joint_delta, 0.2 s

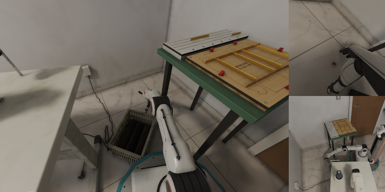R joints 0 84 47 -41 44 65, 815 -30 84, -12 22 -97, 58 -78 -25, 136, tips 17 -1 178, 34 181 160, 5 191 166, -21 178 161, -44 141 149. Torso joints 21. Base. Head -8 45. Camera 23 145 1090, 70 -10 -71, -14 -99 0

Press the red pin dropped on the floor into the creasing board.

R495525484397497650500t500500500i500500500m500500500r500500500l499505498 E500500
